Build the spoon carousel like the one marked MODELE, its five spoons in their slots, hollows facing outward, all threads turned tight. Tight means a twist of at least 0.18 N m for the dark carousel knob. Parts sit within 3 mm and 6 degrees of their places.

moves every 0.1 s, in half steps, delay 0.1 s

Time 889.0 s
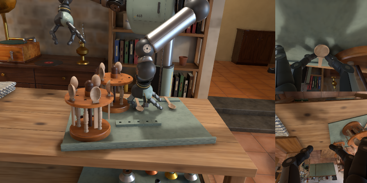C520 R406545527501591458600499501044t500468644i523603629m500530647r477603629e381472628 L506607485493587549401500486019t500519645i523400632m500482646r477398630e559498491

L502496502i500506505r500506505
L502490502t500493498i500507505r500506505
L502480502i500505504m500510497r500506505
L504474502r500507505
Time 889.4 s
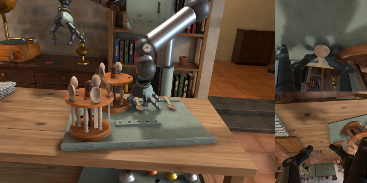C520 R406545527501591458600499501044t500468644i523603629m500530647r477603629e381472628 L506604485492587549401500485018t500518644i523408638m500483646r477406636e559497490

L504474502i500505503r500507504
L502478502i500503502r500507504
L502486502r500507504
Li500503501r500507504
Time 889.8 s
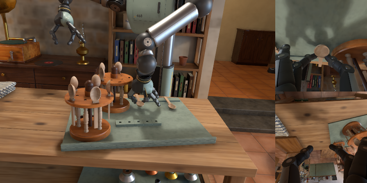C520 R406545527501591458600499501044t500468644i523603629m500530647r477603629e381472628 L506601485492587549401500485018t500518644i523412640m500483646r477413641e561494490

Li500502501r500507504
hold
L504496500500498498500i500504502r500504502
L507478491495490494500
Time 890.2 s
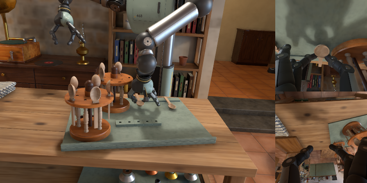C520 R406545527501591458600499501044t500468644i523603629m500530647r477603629e381472628 L506601485493587549401500485018t500518644i523414642m500483646r477420644e561494490

L514456481489478491500
L521438466483460488500i500503502r500502500
L529430453476446484500
L533426445474438484500
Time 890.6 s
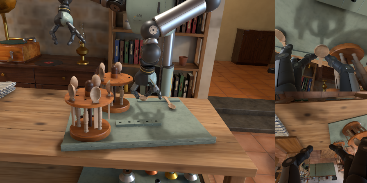C520 R406545527501591458600499501044t500468644i523603629m500530647r477603629e381472628 L510587475489594533412506452018t500518644i523419644m500483646r477423645e573486489

L531426445475436486500
L523430449477438488500i500499499
L514442460479446492500
L495464486486464497500
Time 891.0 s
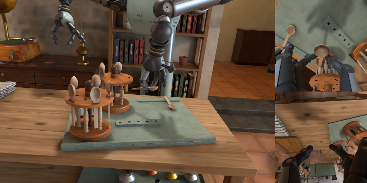C520 R406545527501591458600499501044t500468644i523603629m500530647r477603629e382472628 L514573465486598511441501419018t500518644i523419644m500483646r477423645e585479490

L475488511494484499500i500501500
L479500514
L493500507500500500500i500503501
hold
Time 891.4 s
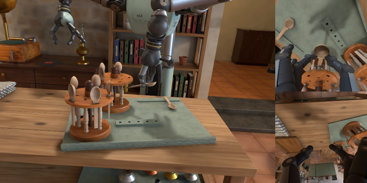C520 R406545527501591458600499501044t500468644i523603629m500530647r477603629e382472628 L510573466486599510445500417018t500518644i523420644m500483646r477423645e583479490

hold
L493478507
L481458510500502502500
L472448517
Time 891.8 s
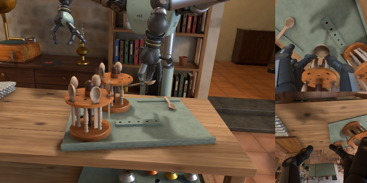C520 R406545527501591458600499501044t500468644i523603629m500530647r477603629e382472628 L507567468485598510444500417018t500518644i523422645m500483646r477423645e583477491

L468450521
L464454526e472476503
L461462530e466468505
L465474528e467466507
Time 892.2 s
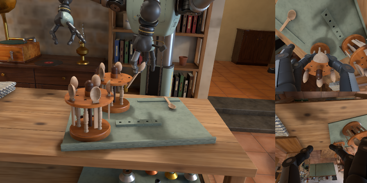C520 R406545527501591458600499501044t500468644i523603629m500530647r477603629e381472628 L499558473486598510444500417018t500518644i523422645m500483646r477423645e577470491

L472480523e475474507
L493468509
L512450495500496500500
L511444493502482500500e503464512
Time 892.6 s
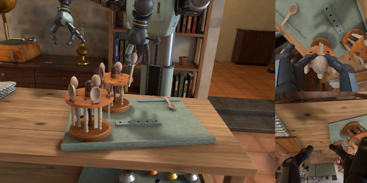C520 R406545527501591458600499501044t500468644i523603629m500530647r477603629e381472628 L497551474486599510445500417018t500518644i523422645m500483646r477423645e575464493

L504450498506464497500e491462513
L494468501509448493500e479470512
L490486499511436491500e474488505
L488496499509432491500e474496503
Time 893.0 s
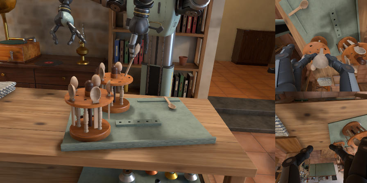C520 R406545527501591458600499501044t500468644i523603629m500530647r477603629e382472628 L496544474487598511479508403018t500518644i523422645m500483646r477423645e573458495

L488500499509430493500e476496502
L490500501509430493500
L490496501511430493500e476504498
L488498503511432491500e474500503
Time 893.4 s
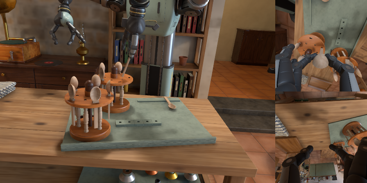C520 R406545527501591458600499501044t500468644i523603629m500530647r477603629e381472628 L493544473487598513532516407018t500518644i523422645m500483646r477423645e569458495

L488500503509432491500e474504501
L488500501509430491500e476500502
L488498501509430491500e476502502
L490498501509430491500e476502502
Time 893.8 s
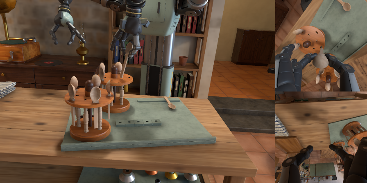C520 R406545527501591458600499501044t500468644i523603629m500530647r477603629e382472628 L489544473488598514575518437018t500518644i523422645m500483646r477423645e564458496

L490500501509430491500e474502503
L488498499509430489500e472498505
L490498501509432489500e472502503
L488498501509432491500e476504502
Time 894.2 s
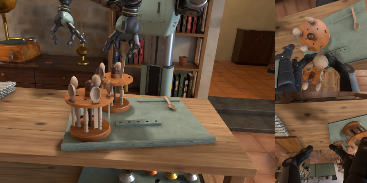C520 R406545527501591458600499501044t500468644i523603629m500530647r477603629e381472628 L486544473489598516599512492018t500518644i523422645m500483646r477423645e560458497

L488498501509432491500e476502504
L490498501509436491500e476506502
L492500501507442491500e480506502
L496508500505456493500e484506502
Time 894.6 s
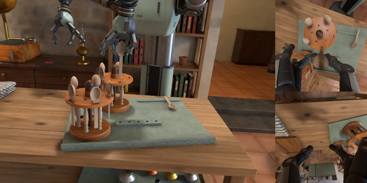C520 R406545527501591458600499501044t500468644i523603629m500530647r477603629e382472628 L483545473489598517593504538018t500518644i523422645m500483646r477423645e556458497

L498514502504472496500e486508499
L500510502502488498500
L502502502500496500500
hold
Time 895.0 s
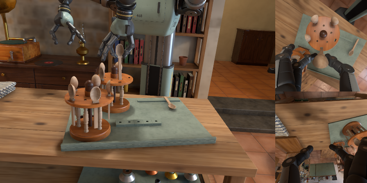C520 R406545527501591458600499501044t500468644i523603629m500530647r477603629e381472628 L482547473489598518589502546018t500518644i523422645m500483646r477423645e555459497

hold
L506506503499502506500
L508514503499502508500
L508514501501500506500
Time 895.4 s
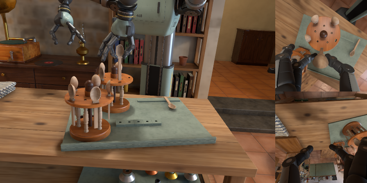C520 R406545527501591458600499501044t500468644i523603629m500530647r477603629e381472628 L483548473486598517589505545018t500518644i523422645m500483646r477423645e559460496

L504510502
L502506502
hold
hold
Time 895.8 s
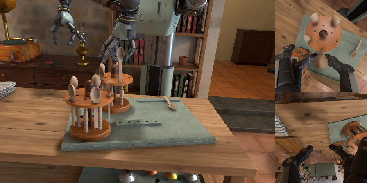C520 R406545527501591458600499501044t500468644i523603629m500530647r477603629e381472628 L483550473485597518589506546018t500518644i523422645m500483646r477423645e559462495

hold
L506520501
L504544502
L502556502
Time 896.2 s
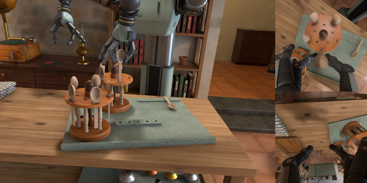C520 R406545527501591458600499501044t500468644i523603629m500530647r477603629e381472628 L483556473485597518589506546018t500518644i523422645m500483646r477423645e559465494

L502556500
L502554502
L502548504
L504538502
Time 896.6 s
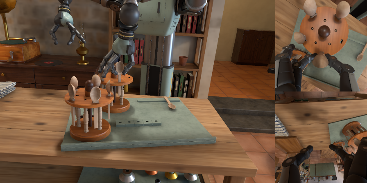C520 R406545527501591458600499501044t500468644i523603629m500530647r477603629e381472628 L483568473485597518589505546018t500518644i523422645m500483646r477423645e558472493

L504526502
L502514502
hold
hold
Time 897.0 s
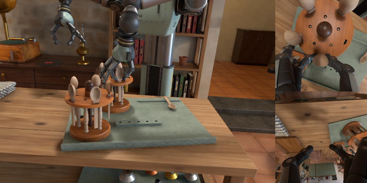C520 R406545527501591458600499501044t500468644i523603629m500530647r477603629e381472628 L483571473485597518589506546017t500518644i523422645m500483646r477423645e558474492

Lt500495499i500501500m500508498
Lt500498499i500501500m500503499
Lt500501500i500499500m500499500
Li500499500
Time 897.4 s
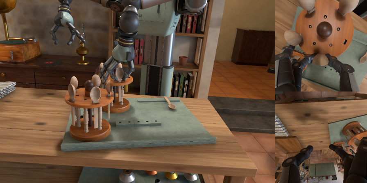C520 R406545527501591458600499501044t500468644i523603629m500530647r477603629e381472628 L483571473485597518589506546020t500519645i523422645m500482647r477423645e558474492

Lt500501500m500499500
Lt500501500
Lt500503500i500497499m500497500r500497499
Lt500508500i500490495m500493500r500490495
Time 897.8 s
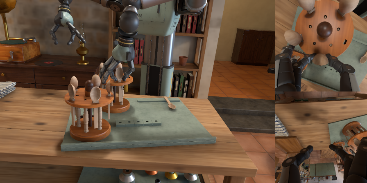C520 R406545527501591458600499501044t500468644i523603629m500530647r477603629e381472628 L483571473485597518589506546023t500521645i523420644m500480647r477422644e558474492

Lt500510500i500486492m500490500r500486493
Li500486492r500486492
Li500488491r500487492
Li500489492r500489492
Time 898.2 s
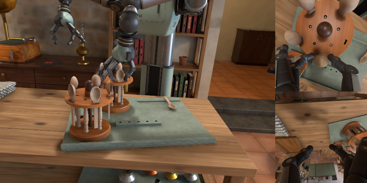C520 R406545527501591458600499501044t500468644i523603629m500530647r477603629e381472628 L483571473485597518589506546041t500530645i523404635m500471647r477405635e558474492

L504494502r500491493
L508470495i500495496e499476506
L511442491e503464508
L513424489i500499499e505460510
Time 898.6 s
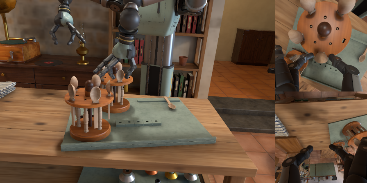C520 R406545527501591458600499501044t500468644i523603629m500530647r477603629e382472628 L484564472485597517589506546042t500530645i523398630m500471647r477399630e559470493

L517422490498506500500i500499499r500499499e505458512
L528442499496530504500e515460511
L539472512495556509500t500499500m500502500
L548490517493570509500t500495500m500505500
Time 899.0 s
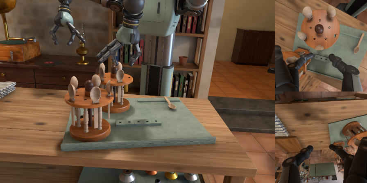C520 R406545527501591458600499501044t500468644i523603629m500530647r477603629e382472628 L489552472485597518596510525042t500530645i523398629m500471647r477398629e564461495

L550496519491574509500
L548498519491574509500t500498500m500501500
L546500520493574509500t500497500i500501501m500506499r500501501e527474509
L548500521493574509500t500499500i500500499m500501500r500499500e527480507
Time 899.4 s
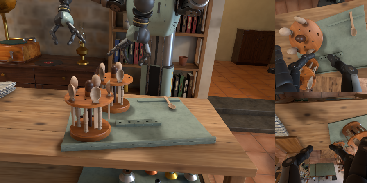C520 R406545527501591458600499501044t500468644i523603629m500530647r477603629e382472628 L499552476488598518593518468034t500527645i523398629m500475647r477398629e572455497

L548498521493574511500t500498500i500501500m500503499r500501500e536494502
L548500519493576511500t500499500i500499499m500499500r500500499e538500502
L548500519493576511500e536502502
L548500521493574509500i500499500e535496505
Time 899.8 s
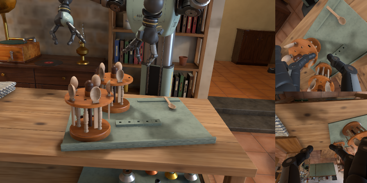C520 R406545527501591458600499501044t500468644i523603629m500530647r477603629e382472628 L509552481489598518559521422031t500525645i523397629m500477646r477401632e582454497

L548498521493574509500r500498498e536502502
L548498521493576511500e541504504
L546500520495574511500e538512502
L546498520495574509500r500495496e535508505
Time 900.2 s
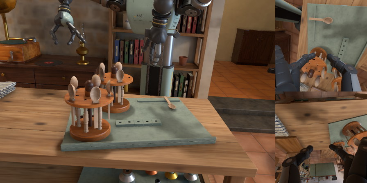C520 R406545527501591458600499501044t500468644i523603629m500530647r477603629e381472628 L521552485491598518499518402031t500525645i523397629m500477646r477403634e592455499

L548500519495576509500e531496509
L546498522497576510500e533498509
L547498524497576510500e535510507
L548500521497576508500r500498498
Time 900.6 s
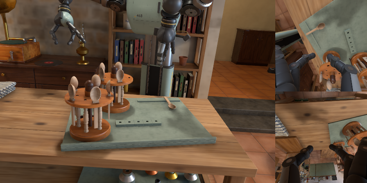C520 R406545527501591458600499501044t500468644i523603629m500530647r477603629e381472628 L531552490494598518444512418031t500525645i523397629m500477646r477399630e600456501

L548502519497576508500
L548510519497576508500
L546526522497574510500r500498498
L540552520497566508500e530534497
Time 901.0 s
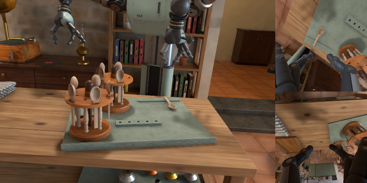C520 R406545527501591458600499501044t500468644i523603629m500530647r477603629e382472628 L540557494496598518408503461031t500525645i523397629m500477646r477399631e608457503

L534576517497558506500e521562484
L523590510498538504500r500497497e508568479
L510594503498518504500e496570478
L504596502500508502500e488570477
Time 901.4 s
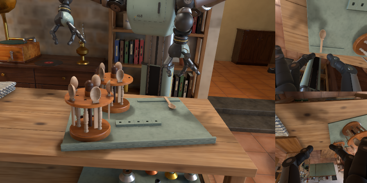C520 R406545527501591458600499501044t500468644i523603629m500530647r477603629e382472628 L544574495497599517401500484031t500525645i523397629m500477646r477399631e611471500

L502596504e484564479
L500590504e484564483
L500582502e489562487
L500566502e483542490
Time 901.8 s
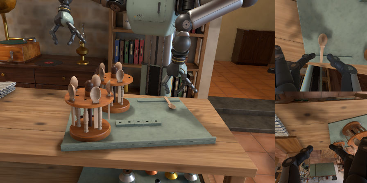C520 R406545527501591458600499501044t500468644i523603629m500530647r477603629e381472628 L545595496497598518401500485031t500525645i523397629m500477646r477399631e608485496

L500546502e483528494
L500524502e490516497
hold
hold
